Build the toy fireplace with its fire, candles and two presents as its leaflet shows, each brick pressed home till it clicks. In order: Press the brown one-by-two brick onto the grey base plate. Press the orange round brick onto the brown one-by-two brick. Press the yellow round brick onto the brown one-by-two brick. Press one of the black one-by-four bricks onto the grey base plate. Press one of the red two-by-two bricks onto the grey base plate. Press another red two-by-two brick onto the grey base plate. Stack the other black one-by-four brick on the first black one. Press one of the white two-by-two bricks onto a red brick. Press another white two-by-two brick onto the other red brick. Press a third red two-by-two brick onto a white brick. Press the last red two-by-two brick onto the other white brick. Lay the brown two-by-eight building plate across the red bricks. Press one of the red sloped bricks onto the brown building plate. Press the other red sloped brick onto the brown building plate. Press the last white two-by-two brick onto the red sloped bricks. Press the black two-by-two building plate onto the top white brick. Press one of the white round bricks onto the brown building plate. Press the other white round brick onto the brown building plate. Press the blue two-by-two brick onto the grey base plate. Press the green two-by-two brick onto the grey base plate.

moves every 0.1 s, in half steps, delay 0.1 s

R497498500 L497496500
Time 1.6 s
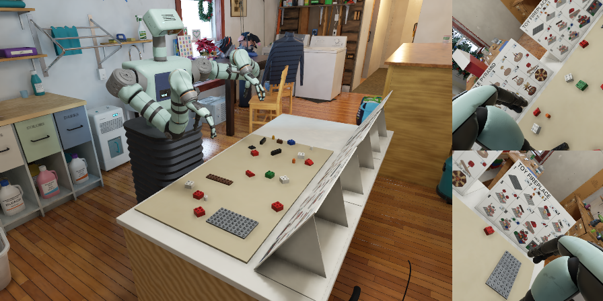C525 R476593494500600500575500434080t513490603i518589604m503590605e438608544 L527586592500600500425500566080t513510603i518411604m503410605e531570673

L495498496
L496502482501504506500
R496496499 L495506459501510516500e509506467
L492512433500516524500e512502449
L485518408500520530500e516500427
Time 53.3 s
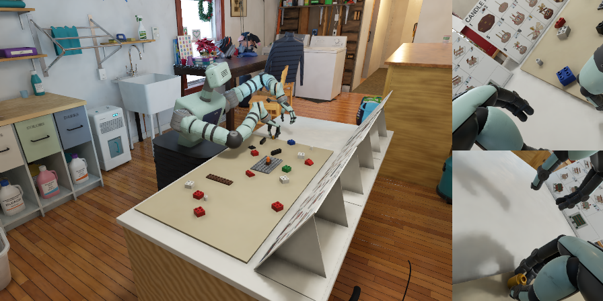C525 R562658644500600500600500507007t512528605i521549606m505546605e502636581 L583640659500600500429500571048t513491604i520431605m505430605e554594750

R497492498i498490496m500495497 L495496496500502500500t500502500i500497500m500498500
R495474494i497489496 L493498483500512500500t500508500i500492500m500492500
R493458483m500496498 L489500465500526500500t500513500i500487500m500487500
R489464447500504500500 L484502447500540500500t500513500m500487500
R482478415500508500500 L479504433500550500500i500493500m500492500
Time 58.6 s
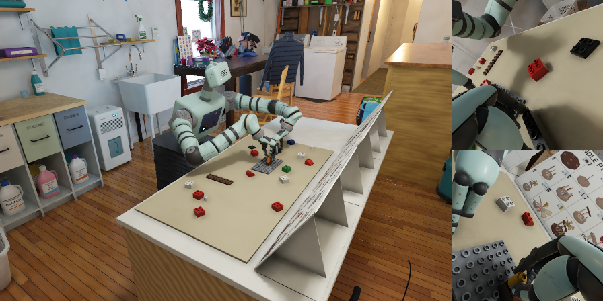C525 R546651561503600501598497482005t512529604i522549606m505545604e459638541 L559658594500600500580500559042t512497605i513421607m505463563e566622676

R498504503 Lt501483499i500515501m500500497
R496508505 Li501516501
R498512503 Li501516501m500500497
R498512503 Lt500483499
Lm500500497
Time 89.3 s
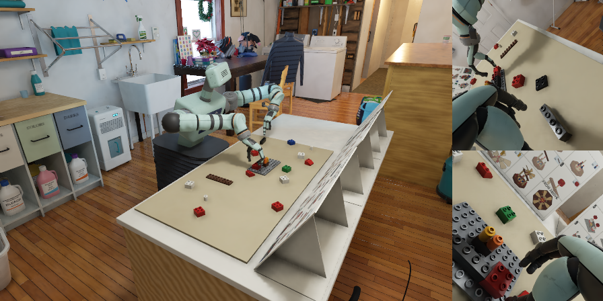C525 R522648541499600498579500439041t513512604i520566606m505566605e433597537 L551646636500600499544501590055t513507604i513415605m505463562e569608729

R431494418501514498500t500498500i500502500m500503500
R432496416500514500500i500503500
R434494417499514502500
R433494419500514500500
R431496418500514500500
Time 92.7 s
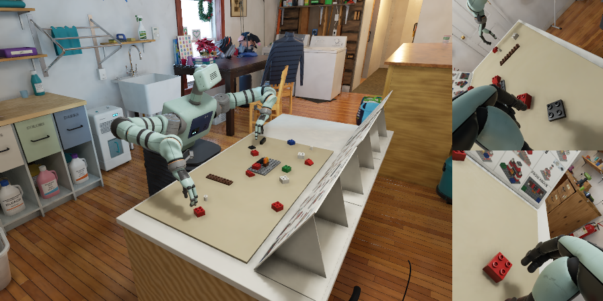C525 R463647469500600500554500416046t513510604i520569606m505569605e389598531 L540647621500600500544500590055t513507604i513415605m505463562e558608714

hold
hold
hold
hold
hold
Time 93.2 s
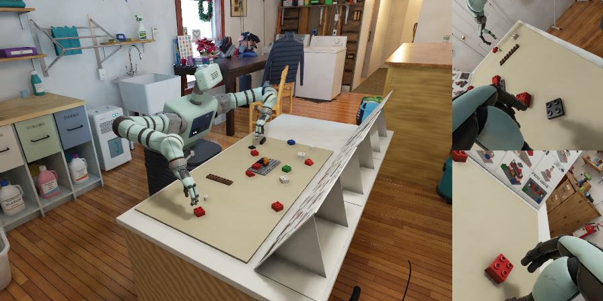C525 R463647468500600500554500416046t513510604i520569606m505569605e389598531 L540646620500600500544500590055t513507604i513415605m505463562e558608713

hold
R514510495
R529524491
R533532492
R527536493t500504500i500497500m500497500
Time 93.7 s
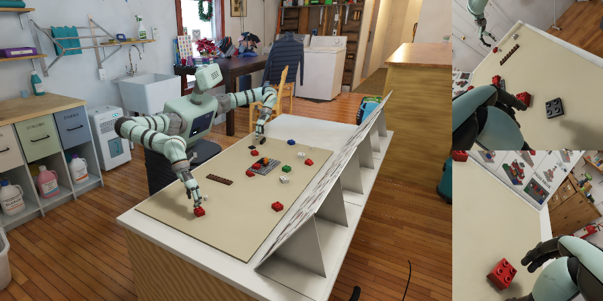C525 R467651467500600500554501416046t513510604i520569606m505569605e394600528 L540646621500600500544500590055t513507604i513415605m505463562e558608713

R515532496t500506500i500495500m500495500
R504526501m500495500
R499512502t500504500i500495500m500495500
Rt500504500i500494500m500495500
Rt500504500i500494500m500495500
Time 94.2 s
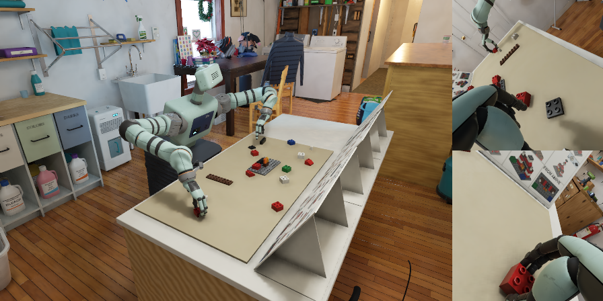C525 R470658466500600500554500416034t513516604i520563606m505562605e396601526 L540646621500600500544500590055t513507604i513415605m505463562e558608713

R500496503t500504500i500494500m500495500
Rt500499500i500499500m500497500
Rt501512497i499494498m500495498
Rt502525492i499488496m499490495
Rt504534487i498484495m499486494
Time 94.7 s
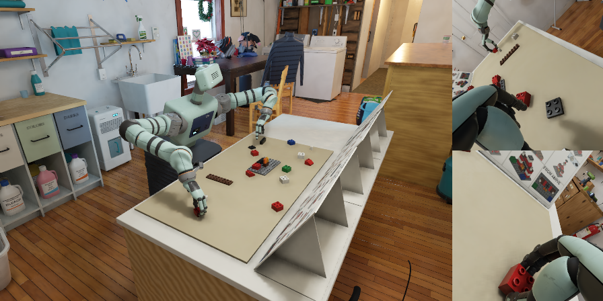C525 R470658466500600500554500416026t513519604i520558605m505558605e396601526 L540646621500600500544500590055t513507604i513415605m505463562e558608713

R499494504 L502498504
R501476506i498483494m500485494 L519498514
R508456513500498500500 L539496528
R527460542500496500500 L548498550
R546472570500492500500 L549498562
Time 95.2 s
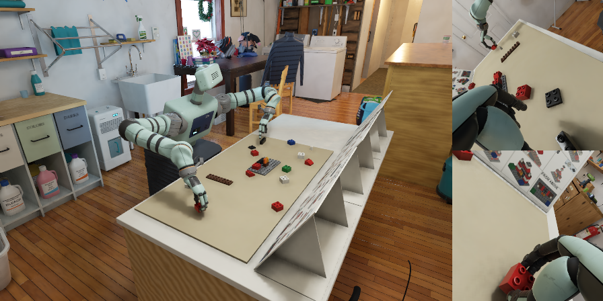C525 R473652470500600500555500417025t513520604i520558605m506558605e396600527 L547646627500600500544500590055t513507604i513415605m505463562e556609719

R553478583500492500500 L532498558
R557482586500492500500 L512498545500498500500
R558486584501490498500 L501496526
R556486583503490500500
R557484586502490501500
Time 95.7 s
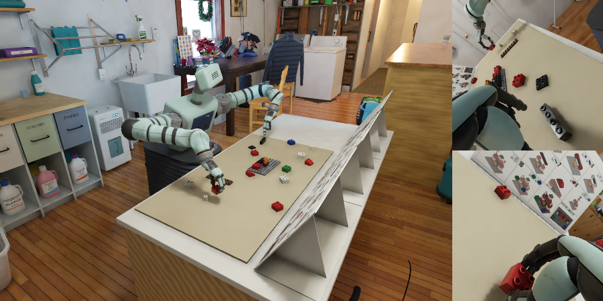C525 R489648493500600500562500422025t513520604i520557605m506558605e401600525 L552646636500600500544500590055t513507604i513415605m505463562e552607728

R557484586500490500500e547496490
R557484586501492498500e556492491
R557484586502492501500
R557484586502490501500
R557484586501490498500
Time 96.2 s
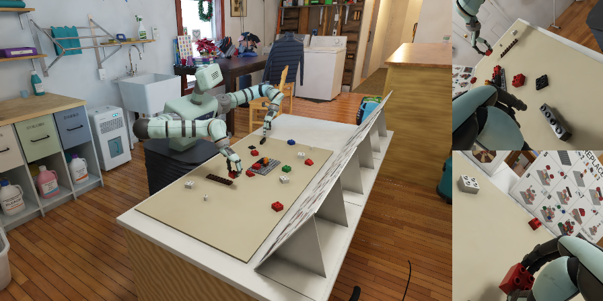C525 R506645516499600500569501427025t513520604i520557605m506558605e415598523 L552646636500600500544500590055t513507604i513415605m505463562e552607728

R556484583501492498500
R556484583500492500500
R557484586500490500500
R557484586503490500500
R555484584503490500500 L497498500
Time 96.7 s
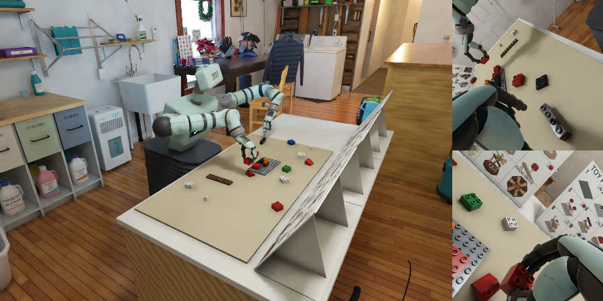C525 R522641539499600501575501433025t513520604i520557605m506558605e436596524 L552646636500600500544500590055t513507604i513415605m505463562e552607728

R555484584500490500500e582484527
R555484584500490500500
R555488584501492498500
R553500583501492498500
R549518575501492498500
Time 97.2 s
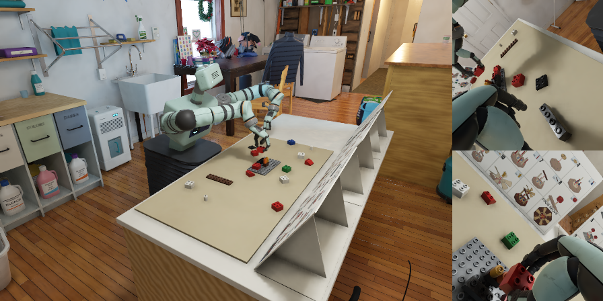C525 R538639563498600501580502440025t513520604i520557605m506558605e458593534 L552647636500600500544500590055t513507604i513415605m505463562e552607728

R536544553501494498500
R518566530
R505560511
R499540502
R497520500
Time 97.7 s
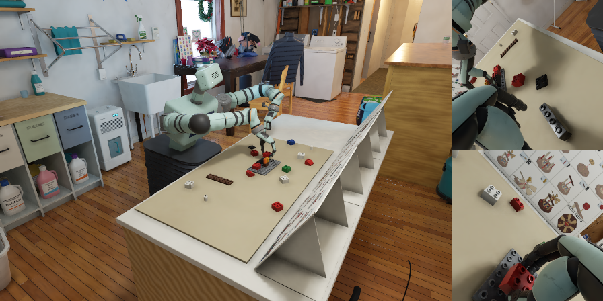C525 R544653571498600502582502442025t513520604i520557605m506558605e467600537 L552647636500600500544500590055t513507604i513415605m505463562e552607728

hold
hold
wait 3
R495496496
L497496498
R496498499
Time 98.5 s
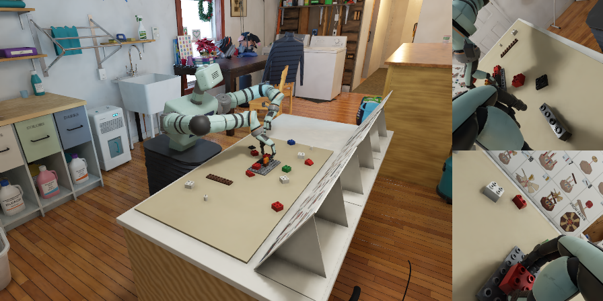C525 R544654571499600502582502442025t513520604i520557605m506558605e466601537 L552647636500600500544500590055t513507604i513415605m505463562e552607728

R496498499
hold
L497498500
R496498499497502500500 L487508493
R494500498497504500500t505532486i498484495m498485494 L473520486
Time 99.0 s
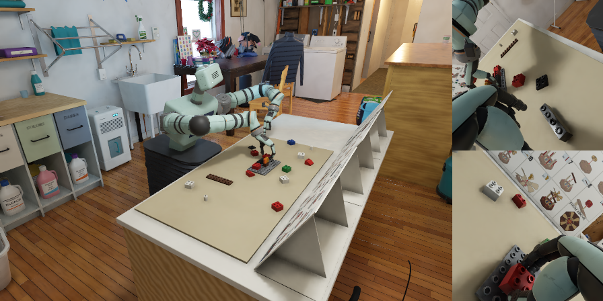C525 R544654570499600501581502442025t513520604i520557605m506558605e466600537 L551648635500600500543500590055t513507604i513415605m505463562e552608727

R496502499 L470528483
R496502499 L473532483t500497500i500501500
R497502498 L481532489t500494500i500504500
R498504499 L491530496t500494500i500504500
R498504499 L496518499t500494500i500505500
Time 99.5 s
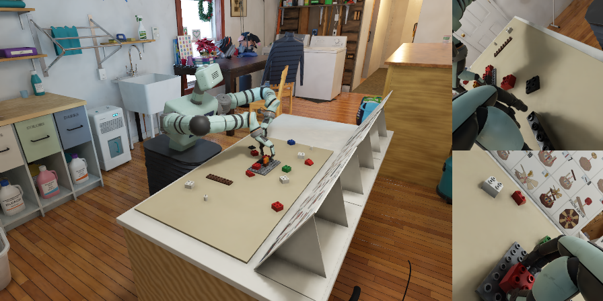C525 R543656570498600501581502441025t514520604i520558605m505558605e467601537 L545657632500600500544500590047t513501604i513419605m505463562e554612725

R497506500t502532487i498482494 Lt500494500i500505500
R497514500 Lt500494500i500505500
R497520500 Lt500494500i500505500
R497518500
Lt501482499i501517500m500500498
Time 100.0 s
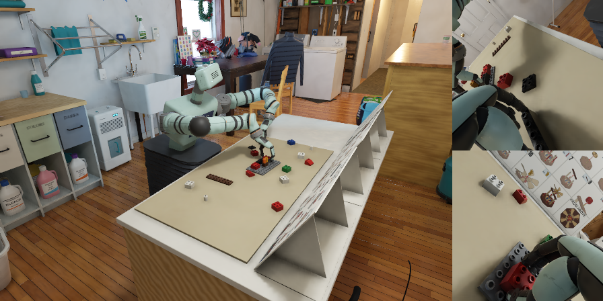C525 R543657570499600500580501441025t514520604i520558605m505558604e467602537 L545658632500600500543500590040t513496604i513423605m505463562e554612725

Lt502469496i502530497m500500497
Lt502465493i502535494
Lt503464492i503536493m500500497
Li503536493
Lm500500497
L501496498
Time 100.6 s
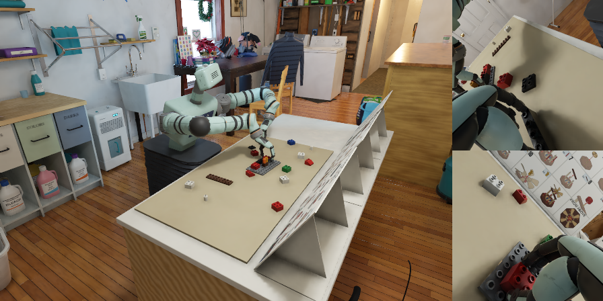C525 R543657570499600500580501441025t514520604i520558605m505557604e467602537 L545658632500600500544500590037t513494604i514425605m505463558e554612724

hold
Lm500500498
hold
hold
R497506500t501520494i499489497m500491497 Lm500499498
R497498500t500503500i500498500m500498500 L500494497
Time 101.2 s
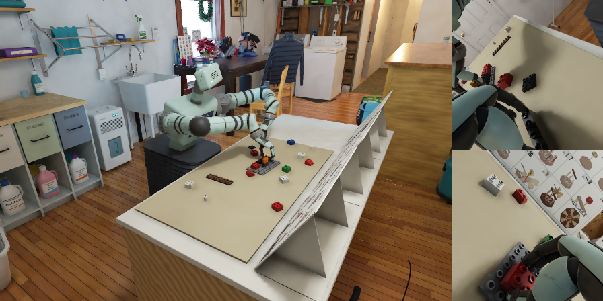C525 R543657570499600500580501441025t514520604i520558605m505558604e467602537 L545658632500600500544500590037t513494604i513425605m505463554e554612724

R497498500t500499500i500501500m500501500 L497476493
R497498500500500500500t500499500i500502500m500502500 L495458484
Rt500499500i500502500m500502500 L488462452501504498500
R496494499t500499500i500502500m500502500 L485476418500508500500e533504407
R497474498t500493499i500507500m500507500 L483484401500510500500
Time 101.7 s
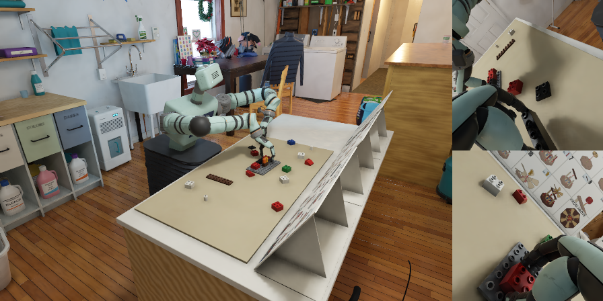C525 R543657570499600500580501441031t514516604i520561605m505560605e467602537 L544651621500600500546500589038t513494604i513425605m505462553e558611713

R494450498t499495500i500506500 L481486397498510499500
R484428491t499497500i500503500m500504500 L481486397497510498500
R468420479t499498500i500502500m500502500 L482488398498510499500
R445442460500496500500t499498500i500503500m500503500 L481488397498510499500
R425472443500492500500 L481488397497510498500
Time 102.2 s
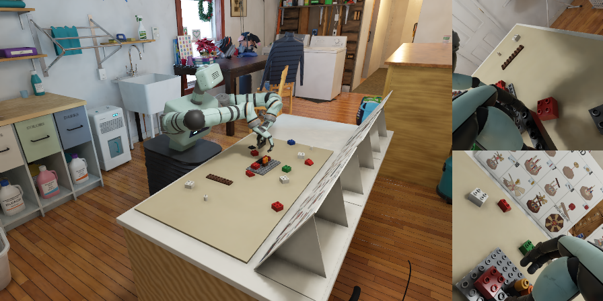C525 R537641565499600500581501442043t513511604i521567605m505567605e457593533 L540648593500600500555500583038t513494604i513425605m505462553e560612682

R417492437500492500500 L482488395497510498500
R415504436499492502500 L484488397498510499500
R415506436499492502500 L483490404498508499500
R415508436500492503500 L485494418496508499500
R414506438502492501500 L492508447
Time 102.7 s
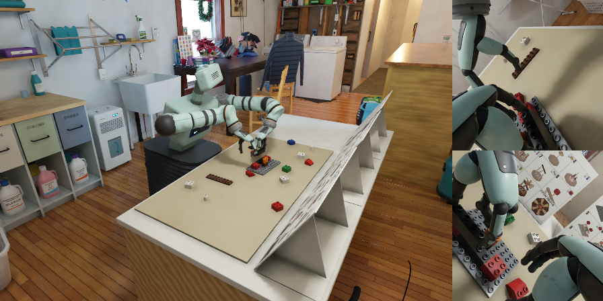C525 R514641547500600500586500448046t513510604i521569605m505569605e427596523 L535645565500600500563500578038t513494604i513425605m505462553e551613654

R413506439500492500500 L496522478
R415506443499492502500 L500516497
R414506445499492502500 L500504503
R411504445499492502500
R410506447500492500500
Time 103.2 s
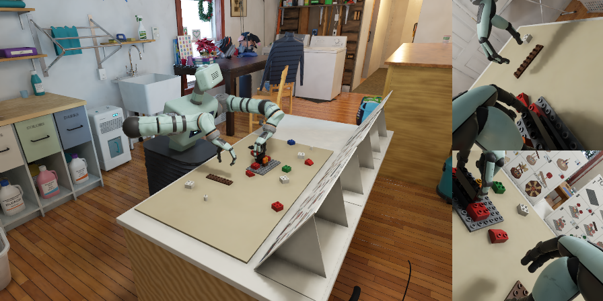C525 R489643530500600499589500455046t513510604i521569605m505569605e394597528 L535649562500600499563501577038t513494604i513425605m505462553e549615651

R409506451502492501500
R407504455500492503500e418502552
R406504456499492502500e427508553 Le498496496
R406504459500492500500e434508553
R409504466500492500500e445508552
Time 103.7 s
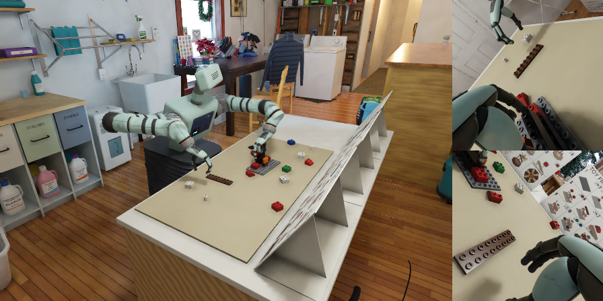C525 R463646517501600500593499462046t513510604i521569605m505569605e370597545 L535649562500600499563501578038t513494604i513425605m505462553e549614651

R415504471499492502500e458512544
R436502479
R458500487499496502500
R477498494
R493496500
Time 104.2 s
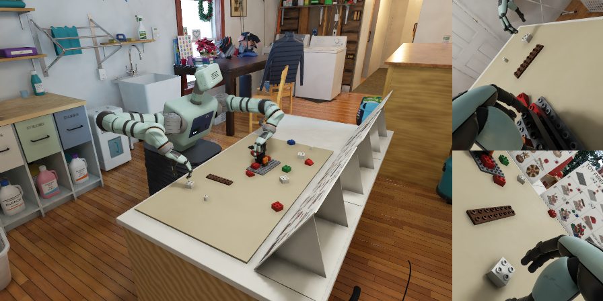C525 R448647512501600500594499467046t513510604i521569605m505569605e361600555 L535649562500600499563501578038t513494604i513425605m505462553e549614651

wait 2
Lt502465492
hold
R501496506 L498496506
hold
L498498506
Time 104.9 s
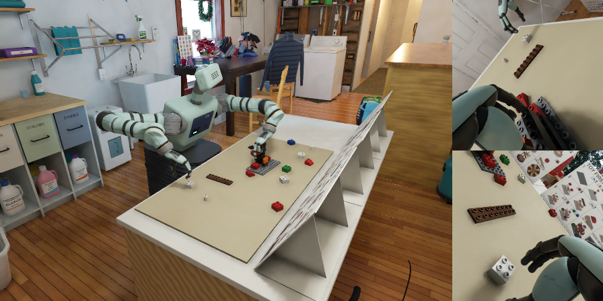C525 R448647512500600500594500467046t513510604i521569605m505569605e361600555 L535649562500600499563501578038t513494604i513425605m505462553e549614652

L499498504
hold
R502498504
R513508507 L499500504
R527520507 L498504506502500501500
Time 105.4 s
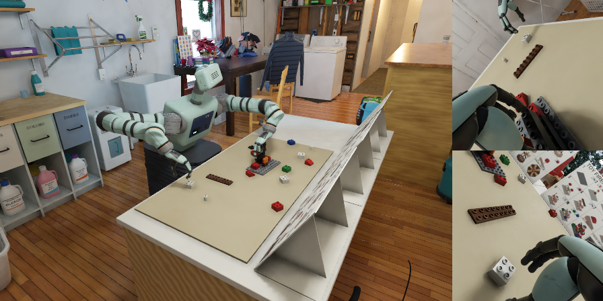C525 R449648513500600500594499467046t513510604i521569605m505569605e362600554 L535649563500600499563501578038t513494604i513425605m505462553e550614652

R533530509 L502506504
R529534508500502500500t500503500i499498500m500498500 L503506502
R517532507t500506500i499495500m500496500 L499502504
R504528505500500500500i500495500 L495500506
R500514503t500505500i500495500m500496500 L495500504
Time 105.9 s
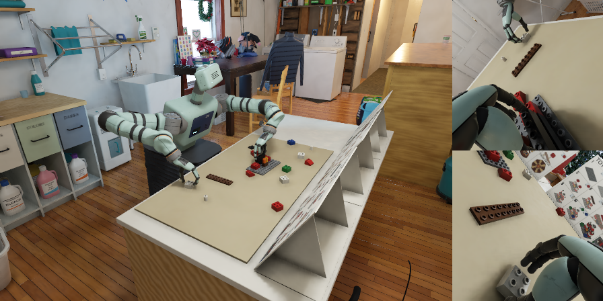C525 R455658514500600500594500466037t513515604i520564605m505565605e366598549 L535650563500600500563500578038t512494604i513425605m505462553e550615652

Rt500504500i500495500m500496500 L494502501
Ri500495500m500496500 L497502498
Rt500503500i500495500m500496500 L501500498
Rt500503500i500495500m500496500
Rt500499500i500500499m500496501 L502502504
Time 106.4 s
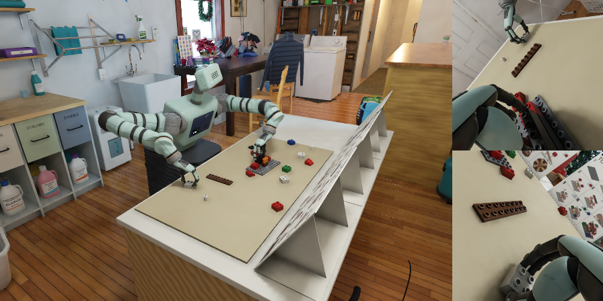C525 R455658514500600500594500466029t513517604i520559606m505560605e367598548 L534651563500600500563500577038t512494604i513425605m505462553e549615651

Ri500501500m500499501 L501512506
Rt501512498i499494499m500497499 L501522506
Rt502525493i499487497m500491496 L501520506
Rt503534487i498482494m500486493
hold
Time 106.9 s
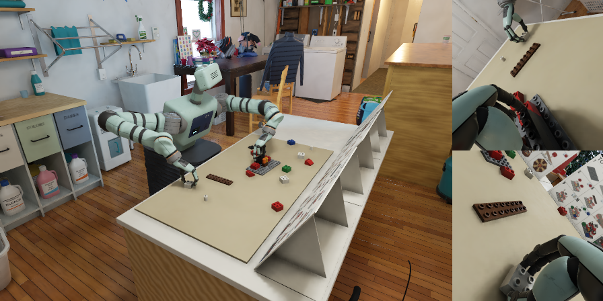C525 R455658514500600500594500466026t512520604i520558605m505558605e367598548 L534652563500600499563501578038t511494604i512424605m505462553e550616652

Rt504532487i497482494m499485494
hold
hold
hold
R503498500
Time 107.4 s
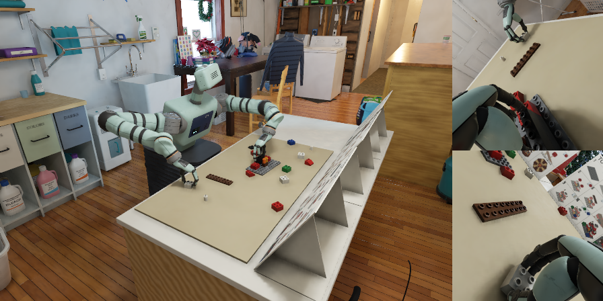C525 R455658514500600500594500466025t512520604i519558605m505558605e367598548 L534652563500600499563501578038t511494604i513424605m505462553e550617652

hold
hold
hold
R505476504 L502506504t502480498i501521499
R516456509500502500500e504504495 L502498504t500498500i500502500
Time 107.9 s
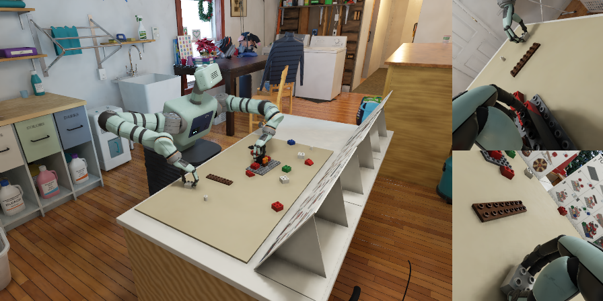C525 R456656514500600500594500466025t512520604i519558605m505558605e367598548 L534652563500600499563501578038t511494604i513424605m505462553e550616652

R544462525500506500500e523500475 L502498504t500501500i500499500
R574476541500512500500e548492454 Lt500502500i500499500
R587484551500514500500 L500498503t500502500i500499501
R590486553500514500500 L500494503t500502500i500499501
R591486551500514497500 L498472503t500509500i500494500m500501503
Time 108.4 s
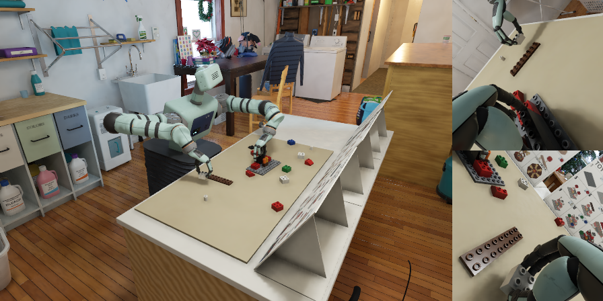C525 R475650524499600500590501457025t512520604i519558605m504558605e380597536 L535652563500600500563500578043t511497604i512420606m505462553e550616652

R591488551500514497500 L501456506500496500500t501508500i500494499m500500505
R590488553500514500500 L518460513500480500500t501505500i500497499m500500505
R590488553500514500500e622504458 L535476520500464500500t501500500i500502500m500500505
R593490553500514497500 L546490526500452500500i501501500m500501504
R591488551500514497500 L546498528500446500500i500499499m500501503e519476546
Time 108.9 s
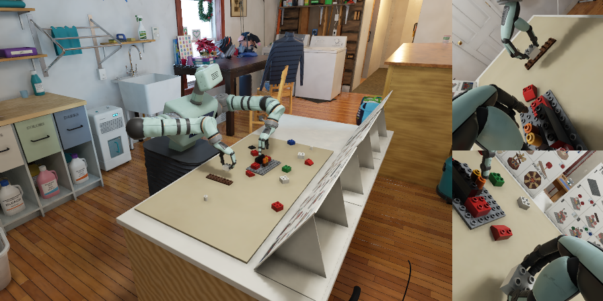C525 R504648538500600500583500444025t512520604i519558605m504558605e411598523 L543644567500600500537500593049t512503604i513421607m505463561e553610659

R590488550501514498500 L546500528500444500500i500498499m500500502
R588488552498512499500 L546500526500444500500t500497500i500496499
R584492548498512499500 L546500526500446500500t500491500i500502498
R574496541501512498500 L547500527500446500500t500488500i500505499
R547508527 L546500526500444500500t500494500i500506499
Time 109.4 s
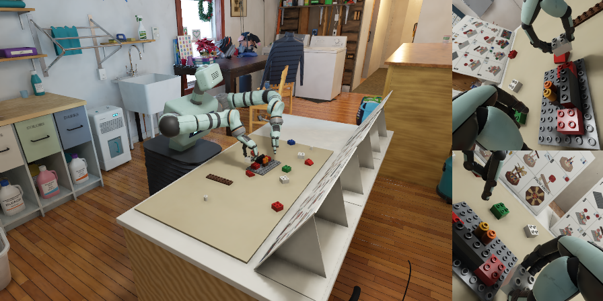C525 R525646550500600500576500435025t512520604i519558605m504558605e443597526 L555645573500600500490500599039t512496604i513424606m505463562e556602670

R519520514500502497500 L546500526500444500500t500496500i500507499
R502516504 L544498525501444498500t500497500i500503500
R497506500500500500500 L544500525501444498500i500504500
R497500500 L546500526500444500500t501492500i501508500
L547500527500444500500t500499500i500502500e491480491
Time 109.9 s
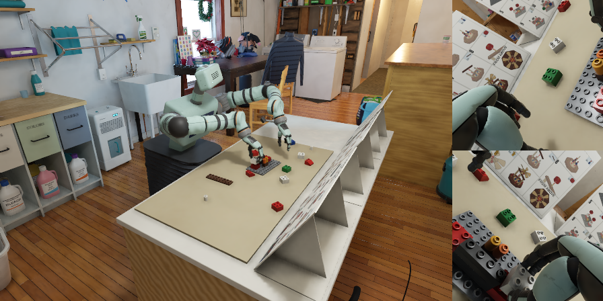C525 R528649551500600500575500434025t512520604i519558605m504558605e446598527 L568646580499600500440500580029t513490604i513432606m505463562e555595673

L547500527501446498500
L546500526501446498500
L542500523501446498500
L539500521501452498500i500499500
Rt503532487 L528500516501464498500
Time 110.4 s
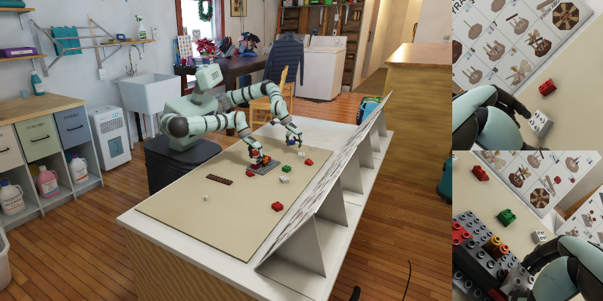C525 R528649551500600500576500434025t512520604i519558605m504558605e446598527 L581647586500600500408500540030t512490604i513432606m505463562e553591670

L516498512500476500500
L509498509500488500500
hold
hold
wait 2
L497496500
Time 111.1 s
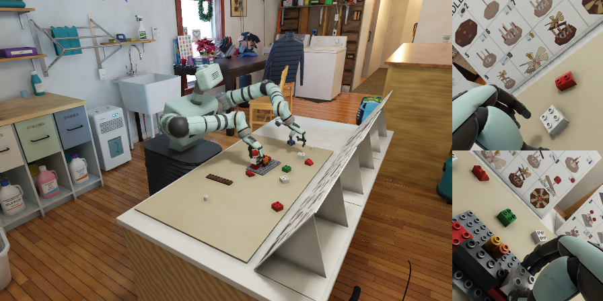C525 R528649551500600500576500434025t512520604i519558605m504558605e446598527 L584647587500600500405500530030t512490604i513431606m505463562e552591669

hold
R496496502 L497498500
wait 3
Lt500501500i500499500m500500501
Lt500505501i501494501m499500510
Lt500512501i504487501m499488530
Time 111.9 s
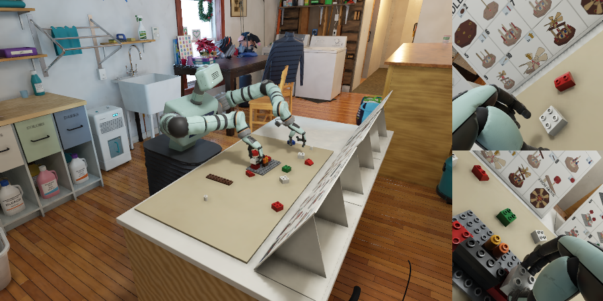C525 R528649551500600500576500434025t512520604i519558605m504558605e446598527 L584647587500600500405500530032t512492605i513429606m505464565e552591669

Lt500517499i506483499m499469539
Lt501515498i505487498m501451531
Li504493498m501463513
Li502497499m501477501
Lm500489499
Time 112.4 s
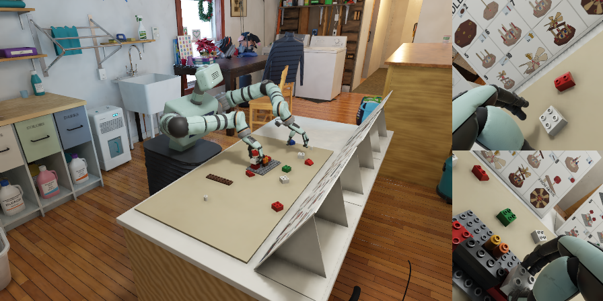C525 R528649551500600500576500434025t512520604i519558605m504558605e446598527 L584647587500600500405500530080t513510604i519412605m505418606e552591669

Lm500494500
R499498504501500498500 Lt500495501i500506501m500508500
R503500507504500498500 L500500500t500490501i500512501m500512500
R503502507 L502502497t500486501i500511500m500511500
R502502504 L502502497t499488500m500511500
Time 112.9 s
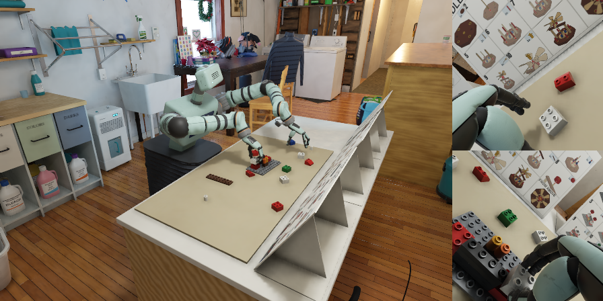C525 R528650552501600502576500434025t512520604i519558605m504558605e446599527 L584647587500600500405500530069t513503605i520422607m505421605e552591668

R500502500 L504502498t499490500i500507499m500505500
R498502499 L503502500t500495500i500504500m500505500
R499504502 L501502498t500496500i500505500m500504500
R499506502 L502502497t500496500i500501500m500503500
R499510502 L502502497t501485499i500507500m500507499
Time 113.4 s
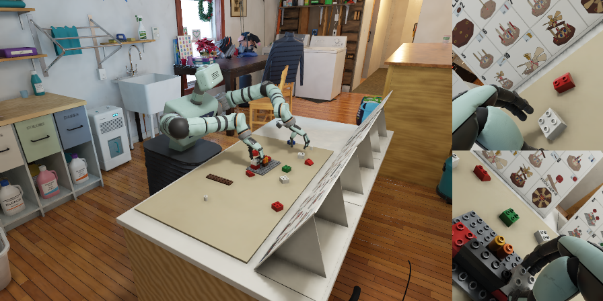C525 R529651552501600502576500434025t512520604i519558605m504558605e447600527 L585649586500600500405500530049t513491605i520430605m505430606e552593667

R498518503 L502502497t500497500i500502500m500502500
R498520503 L504502498t500503500i501500500m500499500
L504502498500498500500i500498500
R499516502 L507512493
L513526485
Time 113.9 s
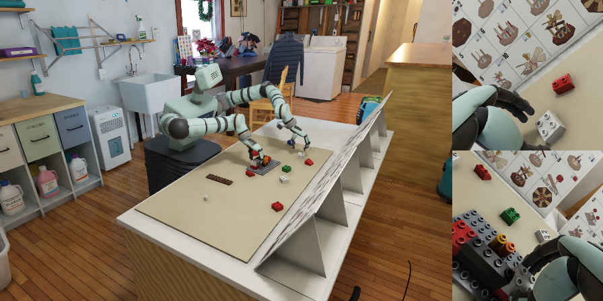C525 R528652552502600501575499434025t512520604i519558605m504558604e447600526 L586650584500600500404500529045t513489605i520432605m505431605e552595664

L513534485t500494500i500505500m500505500
L507530493t500494500
L501520498i500505500m500505500
L502506501t500495500i500505500m500505500
Li500506500m500505500
